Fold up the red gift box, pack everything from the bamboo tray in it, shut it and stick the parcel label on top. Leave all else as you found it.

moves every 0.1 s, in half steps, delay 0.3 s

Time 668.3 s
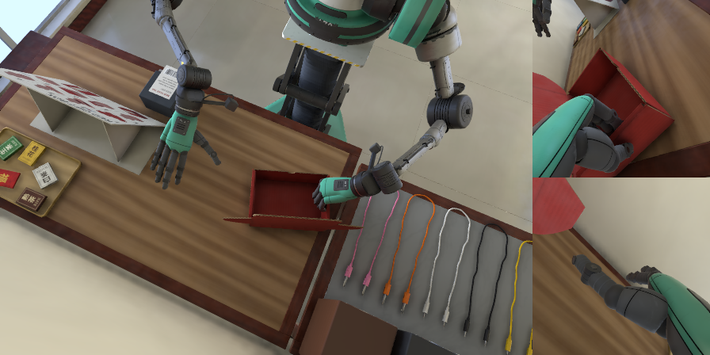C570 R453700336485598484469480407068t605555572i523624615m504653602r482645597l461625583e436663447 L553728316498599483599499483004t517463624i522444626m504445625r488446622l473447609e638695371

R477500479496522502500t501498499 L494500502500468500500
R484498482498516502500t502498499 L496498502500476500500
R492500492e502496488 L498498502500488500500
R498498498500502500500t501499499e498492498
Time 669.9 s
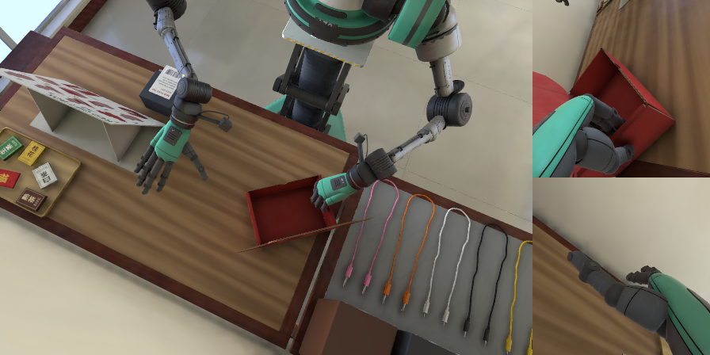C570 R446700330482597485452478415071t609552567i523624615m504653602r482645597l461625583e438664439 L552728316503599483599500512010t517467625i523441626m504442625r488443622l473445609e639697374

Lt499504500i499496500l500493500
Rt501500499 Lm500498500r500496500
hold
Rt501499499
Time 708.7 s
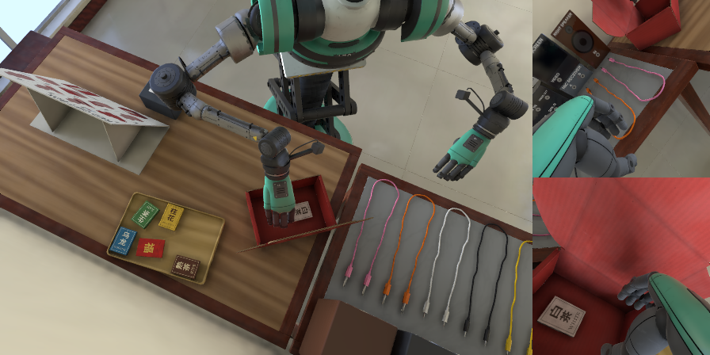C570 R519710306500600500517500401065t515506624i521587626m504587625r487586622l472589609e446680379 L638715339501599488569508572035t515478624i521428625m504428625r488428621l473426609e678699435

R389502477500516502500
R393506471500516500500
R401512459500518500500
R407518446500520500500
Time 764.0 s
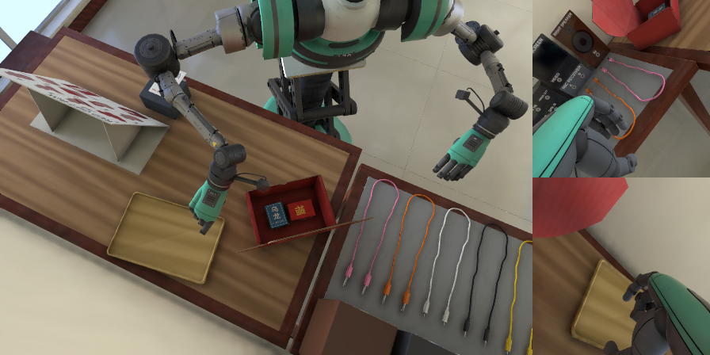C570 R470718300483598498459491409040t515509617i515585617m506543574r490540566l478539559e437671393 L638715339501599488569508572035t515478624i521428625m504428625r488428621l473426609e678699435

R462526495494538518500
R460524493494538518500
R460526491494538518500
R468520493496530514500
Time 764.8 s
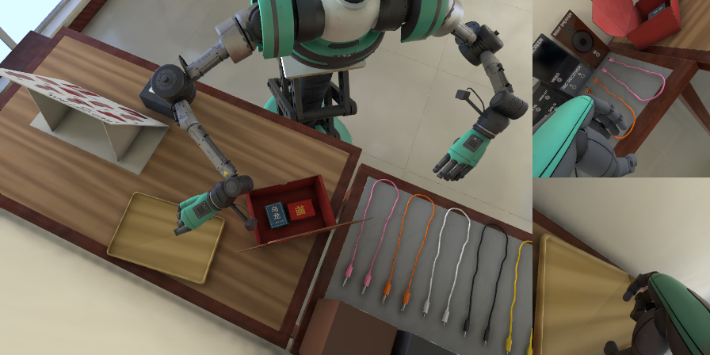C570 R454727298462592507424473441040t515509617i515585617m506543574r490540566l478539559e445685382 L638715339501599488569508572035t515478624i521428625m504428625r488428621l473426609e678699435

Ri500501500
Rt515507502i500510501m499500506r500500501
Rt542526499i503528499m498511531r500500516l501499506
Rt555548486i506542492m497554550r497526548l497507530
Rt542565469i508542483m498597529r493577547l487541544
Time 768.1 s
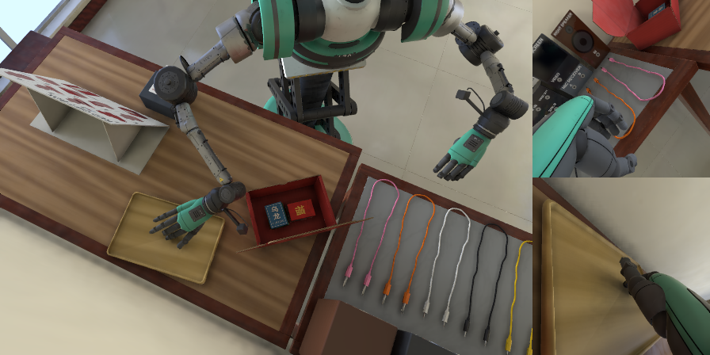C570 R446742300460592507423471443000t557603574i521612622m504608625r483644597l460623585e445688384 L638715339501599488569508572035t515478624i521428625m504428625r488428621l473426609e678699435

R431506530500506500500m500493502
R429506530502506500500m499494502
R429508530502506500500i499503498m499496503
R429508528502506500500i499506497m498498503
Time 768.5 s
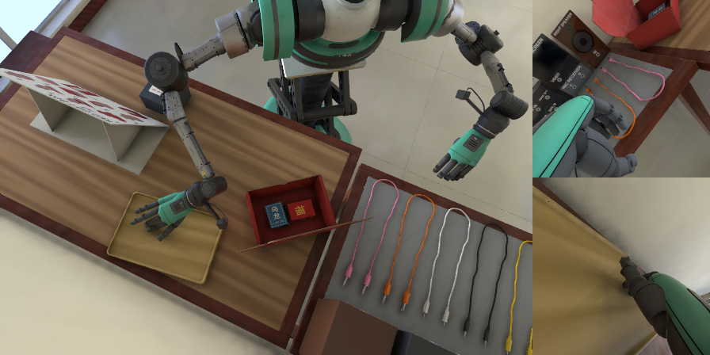C570 R432742305460591508421470446000t557603574i522610622m505605625r483644597l460623585e440682390 L638715339501599488569508572035t515478624i521428625m504428625r488428621l473426609e678699435

R429508528500506500500i499508496m499500502
R427508528500508498500m500500501
R429506530500508498500i500501499m502499499
R431504528500506500500i501498501m504500497
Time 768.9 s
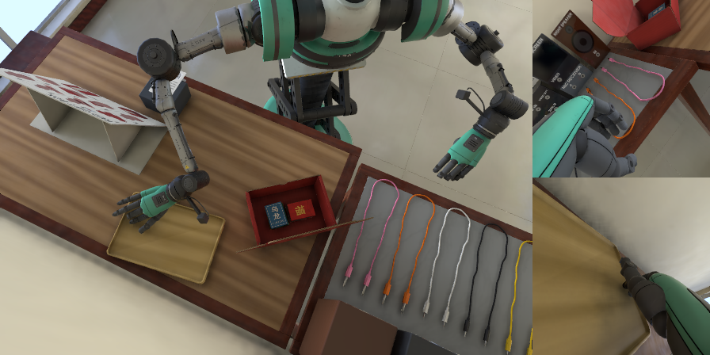C570 R419743310458590509420468449000t557603574i521611622m503606627r483644597l460623585e437675395 L638715339501599488569508572035t515478624i521428625m504428625r488428621l473426609e678699435

R431502528500504502500m505502496
R433502526500506500500m503501497
R456500517m500500498
R480500509500502500500m496499501
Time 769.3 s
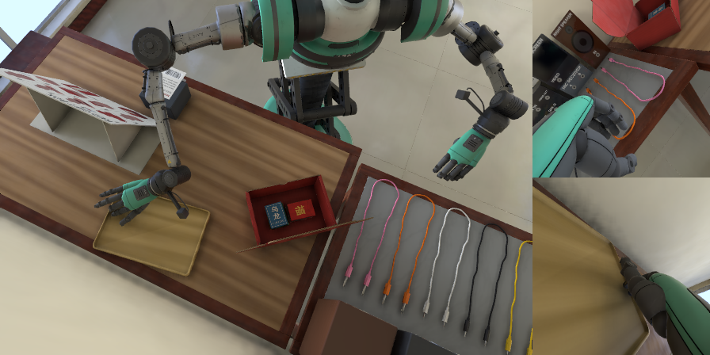C570 R405744316458590510418468453000t557603574i521611622m506607625r483644597l460623585e435668398 L638715339501599488569508572035t515478624i521428625m504428625r488428621l473426609e678699435

Ri500502499m493497504
Ri500503499m491492505
Ri500504498m492492505
Ri500502499m496491504
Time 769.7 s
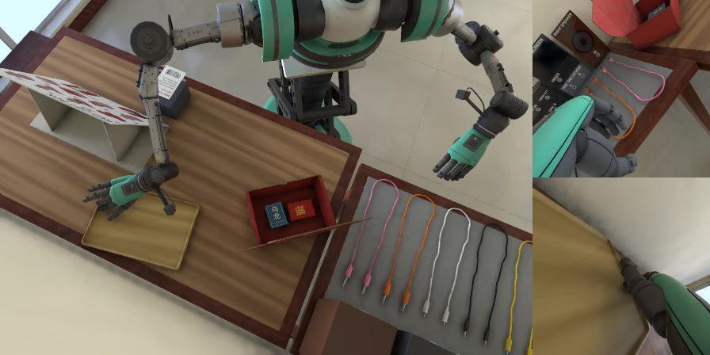C570 R397743319458590511417467454000t557603574i522612622m506608623r483644597l460623585e434665399 L638715339501599488569508572035t515478624i521428625m504428625r488428621l473426609e678699435

Ri500498501m502492503
Rm508493500
R500506496502504498500m510499498
R495506480504510500500i500498501m510505496
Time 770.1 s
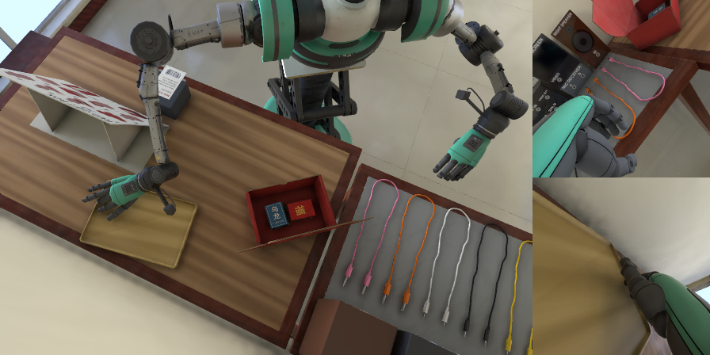C570 R397743319458590511418467454000t557603574i522615620m498606627r483644597l460623585e434665399 L638715339501599488569508572035t515478624i521428625m504428625r488428621l473426609e678699435

R489506464504518504500m510506495
R477504465504522506500m507503495
R467504479502524506500m500500499
R456502497500524506500m495498502
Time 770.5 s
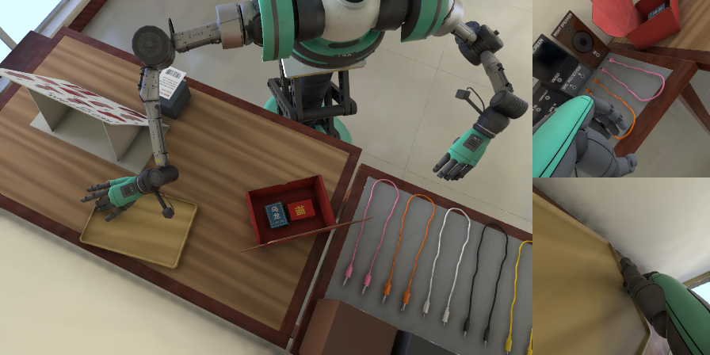C570 R396743317457589514416466458000t557603574i521612622m507608625r483644597l460623585e435668398 L638715339501599488569508572035t515478624i521428625m504428625r488428621l473426609e678699435

R448504511498524506500m494498503e517528476
R442504519498524506500m495498503e515518478
R441504524498524506500i500499501m494497503
R441506526500524506500m493497503
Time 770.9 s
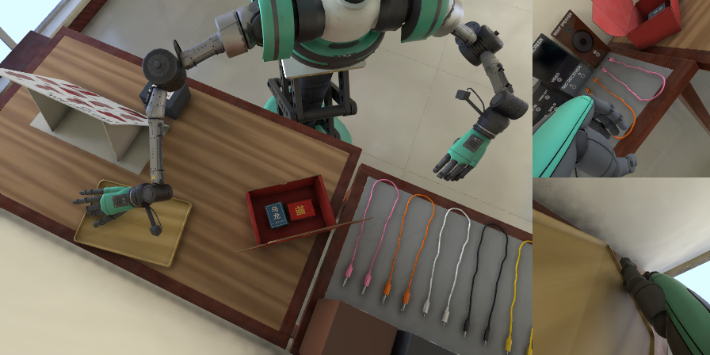C570 R389744314457587522411463472000t557603574i522612622m508608623r483644597l460623585e439680392 L638715339501599488569508572035t515478624i521428625m504428625r488428621l473426609e678699435

R441506528500522506500i501499500m494497502
R441506528500522506500i502499500m497497501
R439504530500520506500i502500500m503499499
R441504528500520504500i502496502m508500497
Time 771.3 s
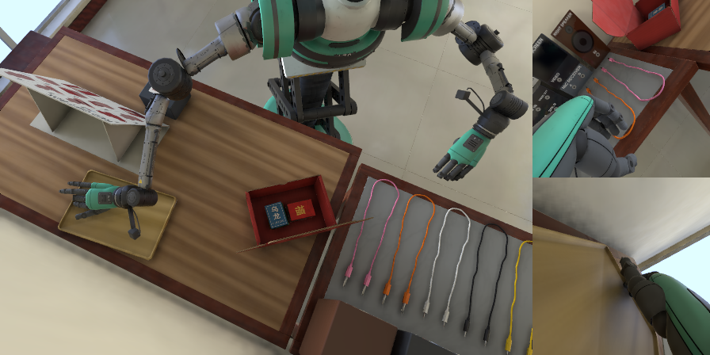C570 R379744318457586528410460485000t557603574i521611622m502606626r483644597l460623585e442684387 L638715339501599488569508572035t515478624i521428625m504428625r488428621l473426609e678699435

R445506527502518504500i501492503m510503496
R464504517i499492503m510503496
R486504506500504502500i498492503m505503499
Ri497492503m497500501
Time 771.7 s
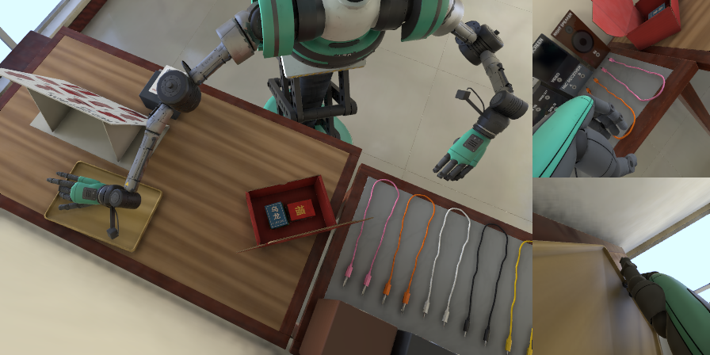C570 R367745324459584534410457498000t557603574i523611622m502605626r483644597l460623585e448688380 L638715339501599488569508572035t515478624i521428625m504428625r488428621l473426609e678699435

Ri496493503m494499503
Ri496495502
Ri498499500m495500502
Ri501504498m494501501
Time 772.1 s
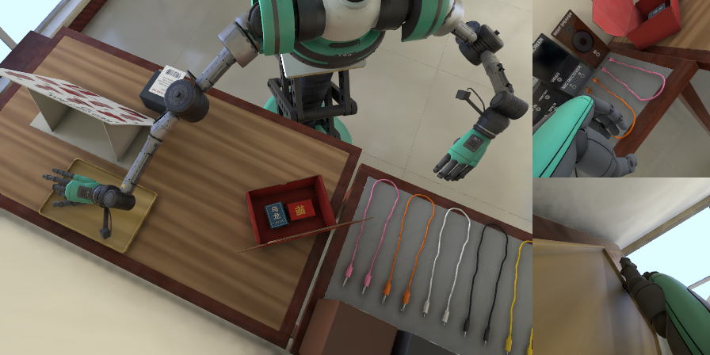C570 R363745326459583537411455503000t557603574i521608623m508607624r483644597l460623585e453689374 L638715339501599488569508572035t515478624i521428625m504428625r488428621l473426609e678699435

R506496500i505507497m494501501
R524482493498498496500i508506498m496502500
R542470485496494496500i506501500m501501499
R563470476496492496500i500499501m504500499
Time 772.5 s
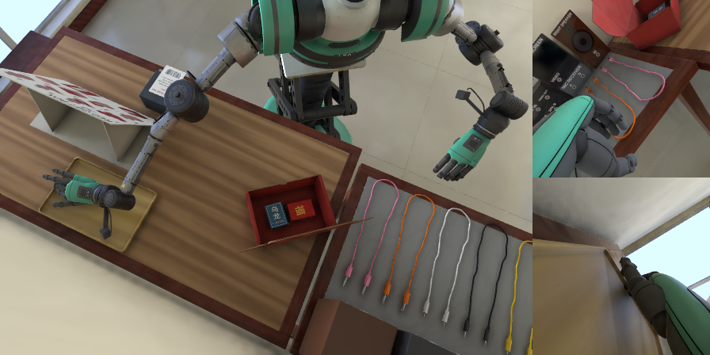C570 R363746326459583537411455503000t557603574i519610622m502606626r483644597l460623585e453689374 L638715339501599488569508572035t515478624i521428625m504428625r488428621l473426609e678699435

R581478470498492498500i497497501m504499499
R597488464500490498500m503499500
R605494459500490498500i498500500
R609496457500492496500
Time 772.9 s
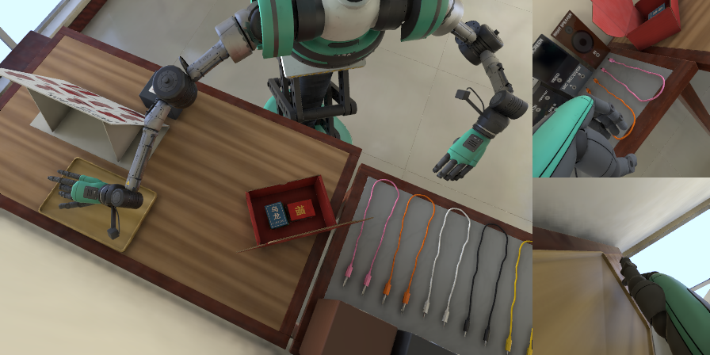C570 R372741323459585533410456500000t557603574i524613621m502607625r483644597l460623585e445687383 L638715339501599488569508572035t515478624i521428625m504428625r488428621l473426609e678699435

R611498457500492496500e510506484
R609498457500492498500
R609498457500492498500
R609498457500492498500
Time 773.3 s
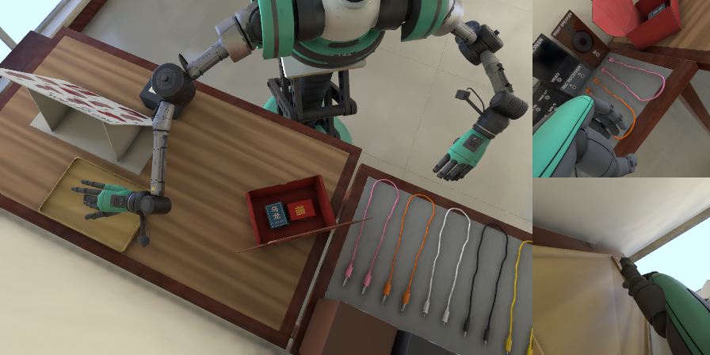C570 R392739315457585531410457495000t557603574i522611622m504606625r483644597l460623585e444686385 L638715339501599488569508572035t515478624i521428625m504428625r488428621l473426609e678699435

R607502457502494498500
R599508457
R589516460
R573524464500504500500
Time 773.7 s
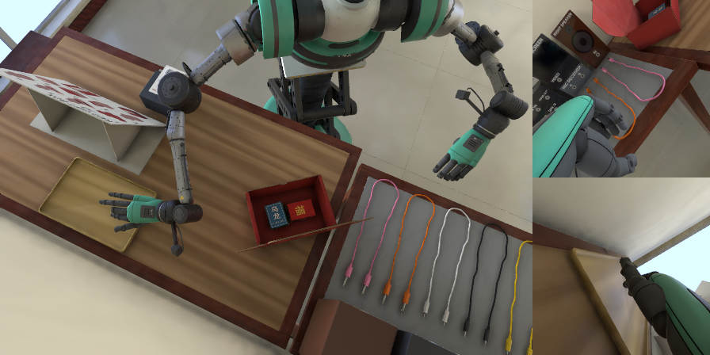C570 R414739307456585528410457490000t557603574i522612622m504606625r483644597l460623585e448689380 L638715339501599488569508572035t515478624i521428625m504428625r488428621l473426609e678699435

R553528473500508500500
R512520492500510500500
R470510509498510502500
R445502521498510502500
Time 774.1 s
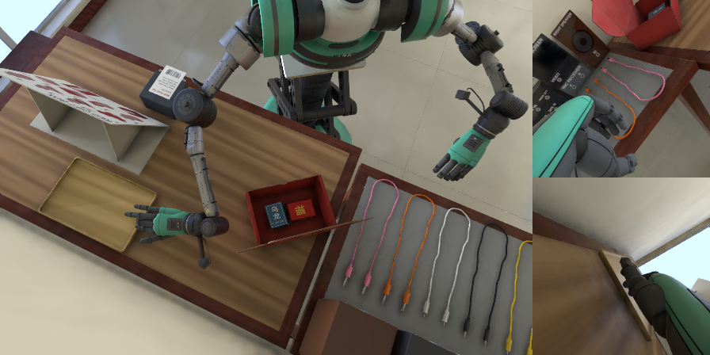C570 R430743299457585529410458490000t557603574i522612622m504606625r483644597l460623585e458695372 L638715339501599488569508572035t515478624i521428625m504428625r488428621l473426609e678699435

R441502524500508502500m500501500
R443500523500508502500m499502499
R445500523m499503499
R445498525500504500500m499504499
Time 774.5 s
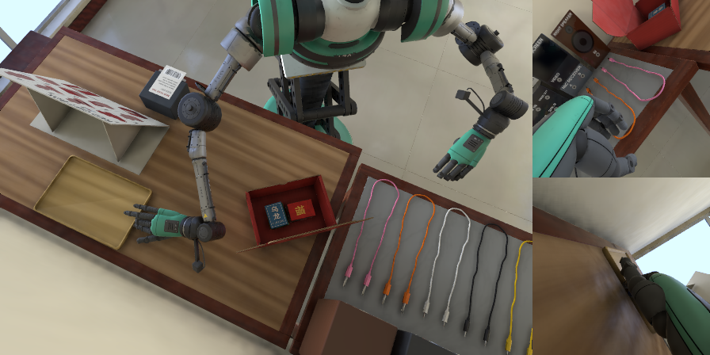C570 R427745300458585531410457496000t557603574i522612622m504605626r483644597l460623585e461696369 L638715339501599488569508572035t515478624i521428625m504428625r488428621l473426609e678699435

R445500525500502500500m500504499
R445500525m500503500e476484517
R445500525500502500500m501501501
R445498525m501499501
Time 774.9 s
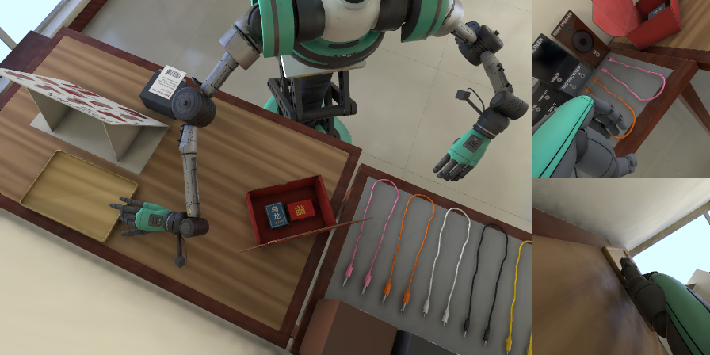C570 R414745305459585533410456500000t557603574i522612622m503607625r483644597l460623585e457695373 L638715339501599488569508572035t515478624i521428625m504428625r488428621l473426609e678699435

R449500525500502500500m501497501
R466498517m501495501
R486500506m500495500
Rm499498500
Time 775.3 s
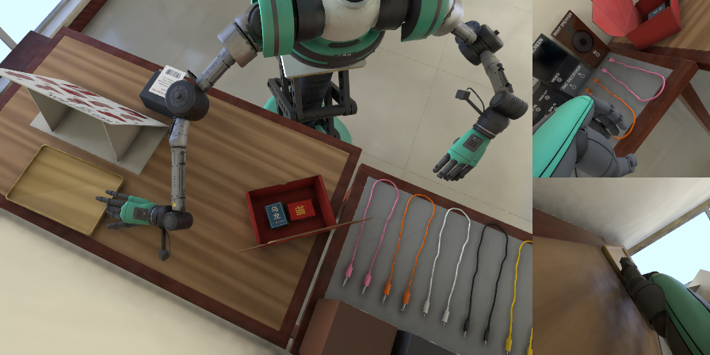C570 R403745310459585534410456501000t557603574i522612622m504608626r483644597l460623585e453692376 L638715339501599488569508572035t515478624i521428625m504428625r488428621l473426609e678699435

Rm499502499
hold
hold
R476500511i501500500m500501500
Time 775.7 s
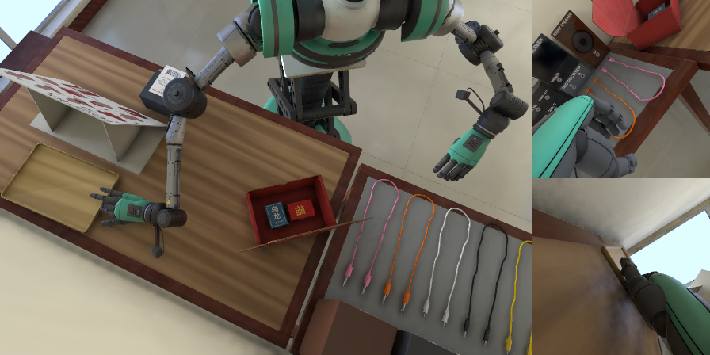C570 R400745312459585534410456501000t557603574i521612622m504604626r483644597l460623585e451692377 L638715339501599488569508572035t515478624i521428625m504428625r488428621l473426609e678699435

R453500521m500501500
R435500530500502500500
R435500528
R435500528
R437500528i499500500
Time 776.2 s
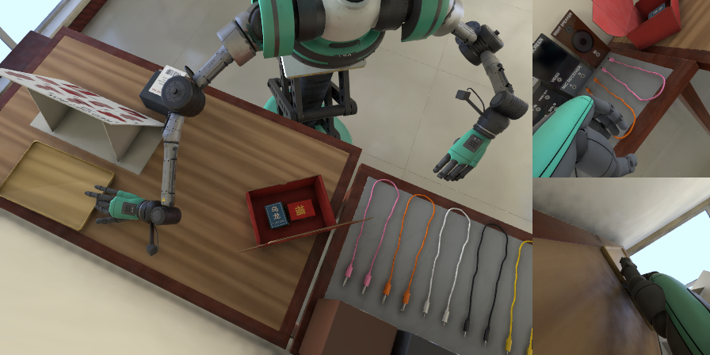C570 R394745314459585534410456501000t557603574i522612622m504606625r483644597l460623585e450691379 L638715339501599488569508572035t515478624i521428625m504428625r488428621l473426609e678699435

R437500528
R437500526500502500500
R439500526i499500500
R445500523
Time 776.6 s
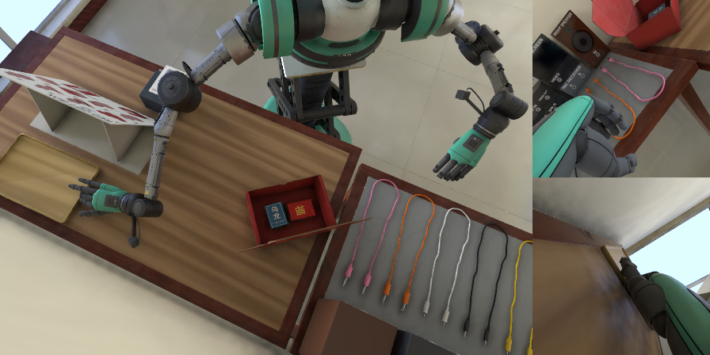C570 R382745319459585534410456502000t557603574i522612622m504606625r483644597l460623585e448690381 L638715339501599488569508572035t515478624i521428625m504428625r488428621l473426609e678699435

R462500517i500501499
R484500508498500500500i501502499
R498500500i502504498
Ri502503498
